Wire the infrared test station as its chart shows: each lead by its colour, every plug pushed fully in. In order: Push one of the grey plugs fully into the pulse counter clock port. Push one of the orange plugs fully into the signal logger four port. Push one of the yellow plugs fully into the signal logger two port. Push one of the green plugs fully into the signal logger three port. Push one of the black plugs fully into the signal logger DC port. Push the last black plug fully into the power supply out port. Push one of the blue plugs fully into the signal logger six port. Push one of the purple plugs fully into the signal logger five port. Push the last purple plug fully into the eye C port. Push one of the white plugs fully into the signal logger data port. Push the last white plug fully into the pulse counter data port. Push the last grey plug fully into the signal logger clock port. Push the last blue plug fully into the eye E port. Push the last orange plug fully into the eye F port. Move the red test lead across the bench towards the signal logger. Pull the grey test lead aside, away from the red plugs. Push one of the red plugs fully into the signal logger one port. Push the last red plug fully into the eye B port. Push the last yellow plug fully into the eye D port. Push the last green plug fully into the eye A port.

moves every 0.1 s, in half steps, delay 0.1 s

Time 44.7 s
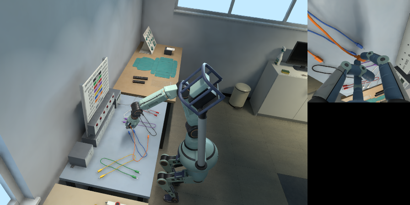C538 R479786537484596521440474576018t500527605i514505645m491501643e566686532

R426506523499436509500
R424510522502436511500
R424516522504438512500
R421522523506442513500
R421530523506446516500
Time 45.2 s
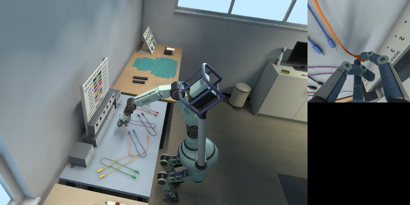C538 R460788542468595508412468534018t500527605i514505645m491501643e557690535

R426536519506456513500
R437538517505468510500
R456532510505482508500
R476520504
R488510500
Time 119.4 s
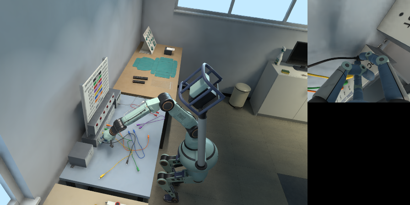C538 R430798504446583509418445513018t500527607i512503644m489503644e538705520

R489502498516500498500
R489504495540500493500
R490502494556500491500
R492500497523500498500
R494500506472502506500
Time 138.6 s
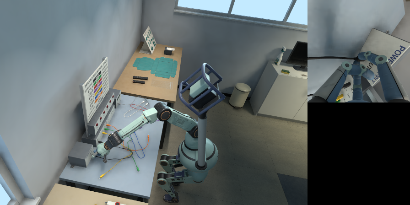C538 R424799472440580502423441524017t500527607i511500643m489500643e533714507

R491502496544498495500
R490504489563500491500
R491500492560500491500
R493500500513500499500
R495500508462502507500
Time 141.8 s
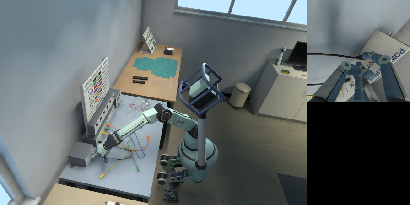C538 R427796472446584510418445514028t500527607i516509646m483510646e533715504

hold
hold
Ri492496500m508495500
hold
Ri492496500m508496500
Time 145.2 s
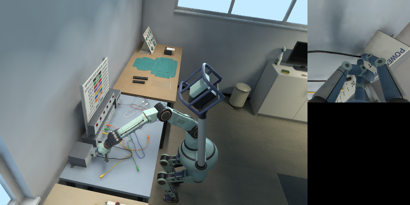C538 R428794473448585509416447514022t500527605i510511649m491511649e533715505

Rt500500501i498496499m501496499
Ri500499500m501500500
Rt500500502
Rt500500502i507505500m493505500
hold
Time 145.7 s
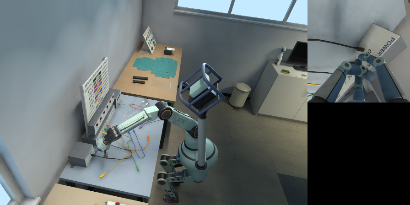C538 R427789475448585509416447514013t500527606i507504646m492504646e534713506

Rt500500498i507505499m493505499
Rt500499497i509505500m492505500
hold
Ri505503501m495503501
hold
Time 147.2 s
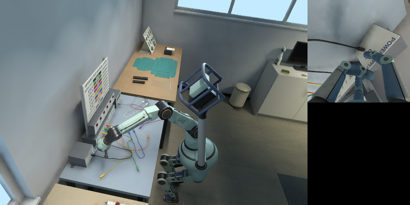C538 R427789475448585509416447514032t500527607i519511647m480511647e535712507

R572482558494530491500
R573486571492536490500
R569490578495536490500
R564494582497536491500
R562498585497538491500
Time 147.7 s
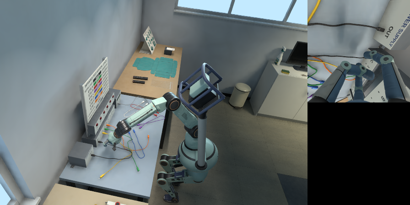C538 R447785490457589517421454540032t500527607i519511647m480511647e547698516

R560498584495538492500
R559500586497538493500
R558502587500540493500
R555506585502538494500
R553512584500538496500
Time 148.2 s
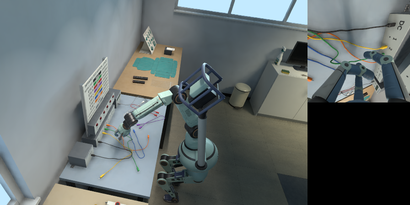C538 R464785514470592527437460567032t500527607i519511647m480511647e557691524

R553518584502540497500
R547524575504538498500
R537530562504532498500
R521528537504520498500
R510526518
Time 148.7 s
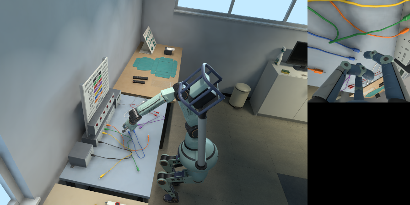C538 R478790535483592536462460584032t500527607i519511647m480511647e561688529

R504516505500502500500
R503506502
R502502501
hold
hold
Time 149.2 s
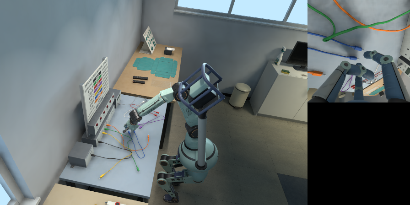C538 R479794537484592537465460585032t500527607i519511647m480511647e560689529

hold
R495522497
R491544492500498500500
R493546493
R497536498
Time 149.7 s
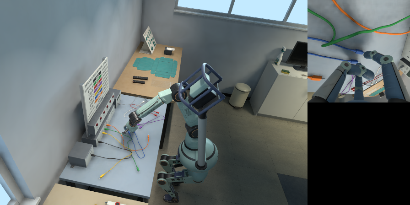C538 R478799537484592537465460585032t500527607i519511647m480511647e556690529

R500526500
R500518500
R500512500
R500506500
Ri501500500
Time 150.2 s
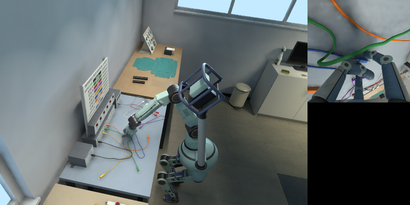C538 R478806536484592537465460585032t500527608i519511646m480511646e553693528

hold
hold
R502500501500498500500i502499501m500499501
R502496504
R501496503500498500500i502498501m499499501
Ri500499500
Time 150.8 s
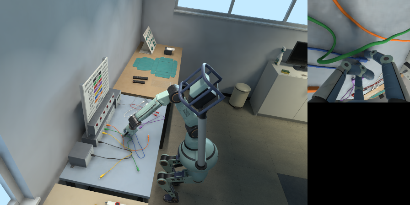C538 R478805537484592537464460584033t500527607i521511647m480511647e553692528

Ri499500499m500500499
Ri498501499
Ri492497500m508496499
Ri489495497m511495497
Ri489494496m511494496
Ri488493495m512494495
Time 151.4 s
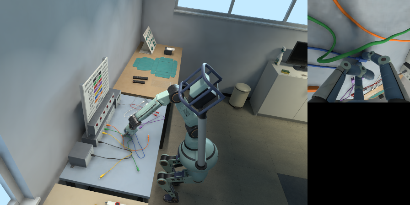C538 R478805537483592537464460584023t500527607i514508646m487507646e553692528

Ri488494494m512494494
Ri487495493m512495494
Ri487498493m512497494
Ri488499494
Rt500500498m512499495
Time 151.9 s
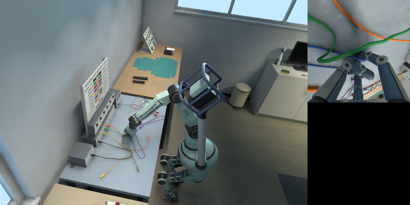C538 R478805537483592537464460584018t500527608i511503644m489503644e553692528

Rt500500497
hold
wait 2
R498472503498496499500
R495442508499492497500
R487430525498478496500
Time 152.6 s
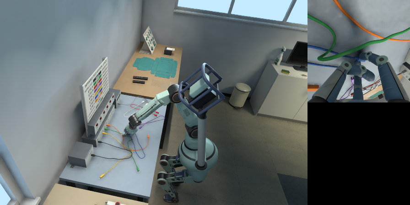C538 R478803537483592536462460584018t500527604i511503644m488503644e555691529

R478436534495466497500
R484460525497476498500
R494484510500490500500
hold
hold
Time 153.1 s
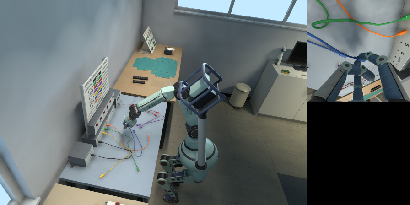C538 R474790542479593531447463576018t500527604i511503644m488503644e562688532

R484490525498478499500
R465480551497454498500
R451486569497440501500
R440498575499434502500
R431514577502434504500
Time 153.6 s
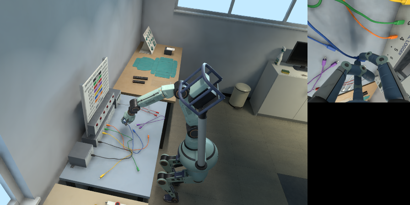C538 R468787551472593522427464558018t500527604i511503644m489503644e562688535

R426528574503438507500
R429540559503452509500
R435546542505466508500
R453538522502482504500
R471526508
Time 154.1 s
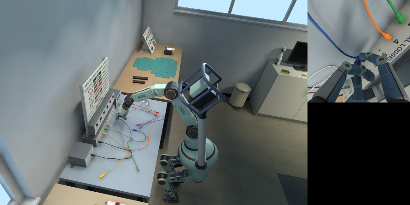C538 R449795568460591507410460516018t500527604i511503644m489503644e547697544

R487514501
R494506498
R498504499
R500502500
hold
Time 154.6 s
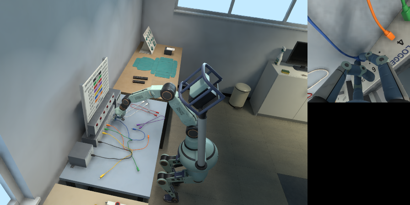C538 R444799569460591506410459514018t500527604i511503644m489503644e543701545

hold
hold
hold
hold
R497498505
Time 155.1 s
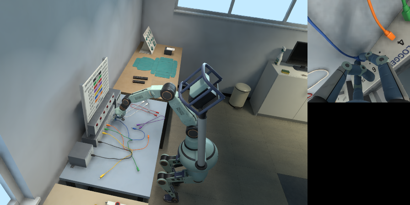C538 R444799569459591506410459514018t500527604i511503644m489503644e543701545

R495496508501500503500
R494496510t500500501
R495494508t500500502
R494496506500502500500
R493500503t500500503
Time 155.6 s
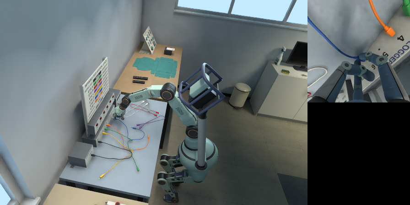C538 R443798571458591507410458514018t500527605i511503644m489503644e543701546

R493500500
R492500502
R491500503492500502500
R490500505479500503500
R490502508468500506500
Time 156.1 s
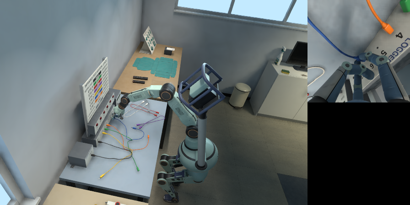C538 R441798572458591505411458516018t500527608i511503644m489503644e542703546

R490502508467500507500
R492500502500500500500
R493500493540500493500
R493500488560498491500
R493500488563498491500
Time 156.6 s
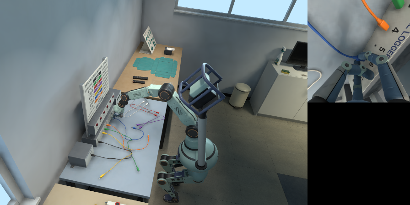C538 R440798572458591501411459518017t500527608i512501643m489501644e540704548

R492498495528500497500
R493498503478502505500
R495500511447502509500
R494500513440500512500
R491498506
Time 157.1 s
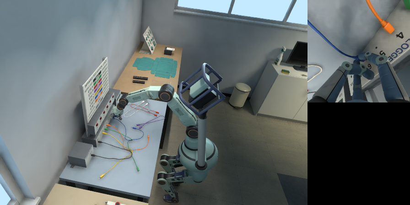C538 R439798572459591506410459516017t500527608i512501643m489500644e540704546

R493500500513498499500
R494500494534498496500
R499498494522500500500
R501500498
hold
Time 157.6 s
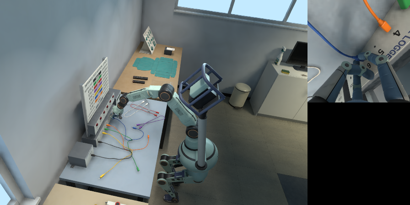C538 R439797572458591506411458515017t500527608i511500643m489500644e540704546

R500500500
hold
hold
Rt500500497i506504499m494504499
Ri507504499m493504499
Ri507504499m493504499
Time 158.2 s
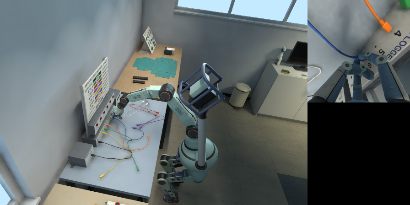C538 R439797572458590507411457514018t500527608i512501643m488501644e541703546

Ri508505500m492505500
Rt500500501i503505503m497505502
Rt500500502i500504504m500504503
Rt500500502i496502503m503503503
Ri497501502m503501502
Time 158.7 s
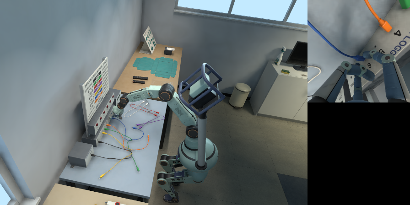C538 R439797572458590507411457514031t500527606i520509644m480508644e541703546

hold
Ri499500501
Rm501500500
hold
R503500499
R522492495
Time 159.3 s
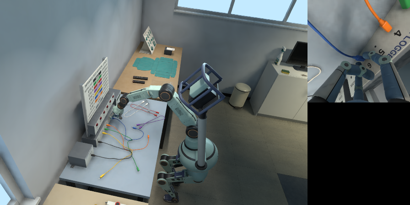C538 R439797572458590507411457514028t500527608i517510647m483509646e541703546

R538486493500502500500
R529488495
hold
hold
hold
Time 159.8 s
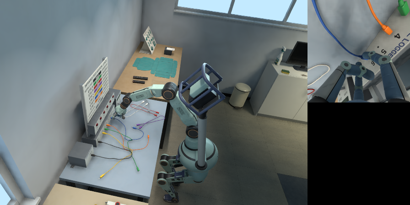C538 R445795571458590507411457515028t500527607i517509647m483509646e545699545

Ri492495500m508496501
Ri492496500
Ri492496500m508496500
Ri494497499m506497499
hold
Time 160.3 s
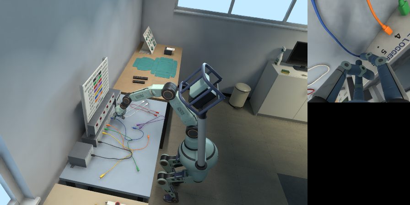C538 R445795571458590507411457515018t500527607i510506647m490506647e545699545

hold
hold
Rt500500499
Rt500500498
hold
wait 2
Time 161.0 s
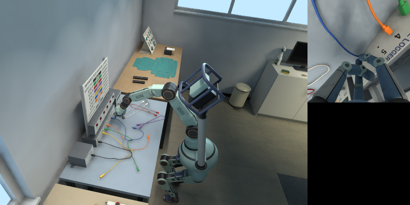C538 R445795571458590507411457515014t500527606i507504646m493505647e545699545

R497506501t500500501
R494512501
R493508500t500500502
R490502501
R487498501t500500498i499500500
R484498502i499502501
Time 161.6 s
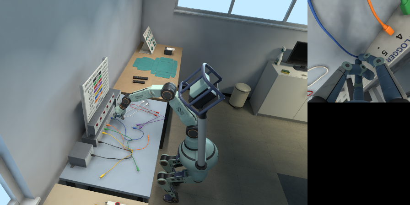C538 R443797571458590507411457515013t500527607i507503646m493502646e543701545

R483498504i498506502m502507501
R483498504500500500500i498512503m503512502
R483500504i500516503m502515502
Rt500500501i502518504m500516503
R489504502
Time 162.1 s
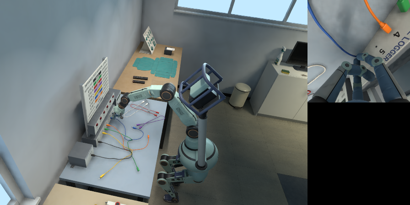C538 R441796572459591507410458515012t500527605i507500646m492500646e542702546

hold
hold
R504502500
R517498499
R507472507t500499499i500501500m501500500
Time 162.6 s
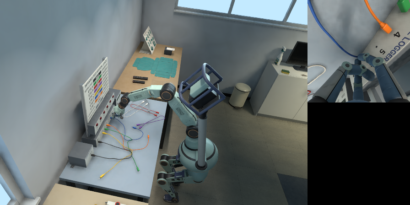C538 R442796571459591507410458515013t500527606i507504647m492504647e543702546

R492448516i499494498m502493499
R491462513i499491497m501491498
R497488505i499496499m501497499
Rt500500501i499500500
R500500500
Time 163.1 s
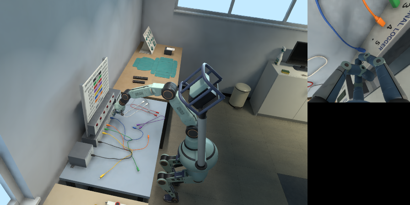C538 R442789574458591507411458515012t500526605i508503647m493503647e545699546

Rt500501502i507505500m493505500
Rm493505500
Ri507505499m493505499
Rt500500498i508505500m491505500
Rm493504500
hold
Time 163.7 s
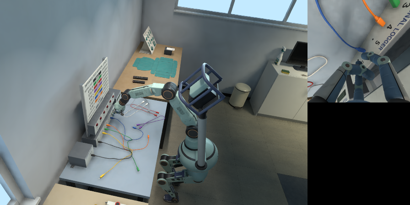C538 R442789574458591507411458515025t500527607i515509646m486508646e545699546

hold
Ri501501500
Rt500500501
hold
Rt500500502
Rt500500502
hold
R504498500
R524492496501496498500
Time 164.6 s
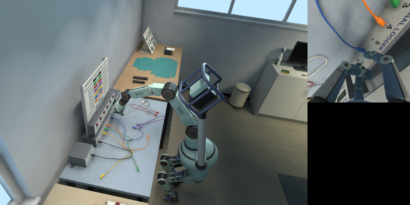C538 R442789574458591507411458515032t500527607i519511647m480511646e545699546

R549484491501488498500
R576482485500474496500
R596482483501460491500
R603486480501450491500
R601492479498446492500
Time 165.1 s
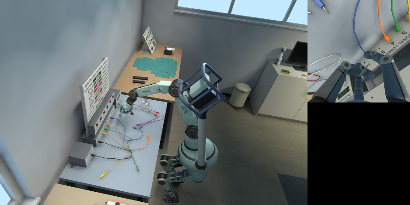C538 R461785570461592499408461493032t500527607i519512647m480511646e557691543

R599498478497444493500
R598502477498442496500
R599508478496440500500
R594516480494440501500
R580526483496444502500
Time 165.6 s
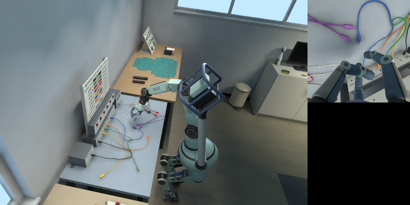C538 R488786563469592479424462447032t500527607i519512647m480511646e572684540

R562534485495454504500
R540536490496470502500
R518530495498488499500
R506518499
hold
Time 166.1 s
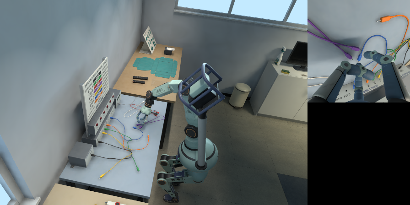C538 R500794560474591468443459429032t500527607i519512647m480511646e573683541

R502502501500500500500
hold
hold
hold
R505524503500498500500
R511546505500496500500
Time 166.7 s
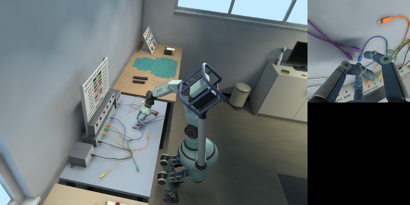C538 R501794560474591468443459429032t500527607i519512647m480511646e572684541

R508546505
R503536502
R501524498
R500514500
R499508502
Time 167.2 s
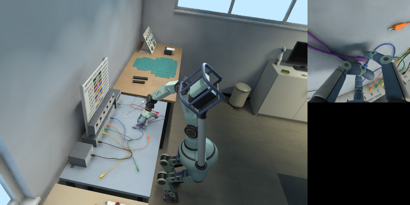C538 R502804561475591467444459428032t500527608i519512647m480511646e567686545

R496506502
R496504502
R499504502
Rm499500501
Ri500499500
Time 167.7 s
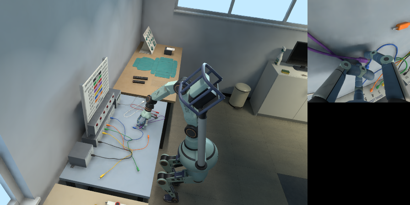C538 R502806561475591467444459428033t500527607i520512647m481512646e566687545

Ri500498500m498500502
Ri500497500m497499502
Ri500496500m496499502
R498500499i500496500m495499502
R497498498
R497498498i500502500m500500499
Rm501501498
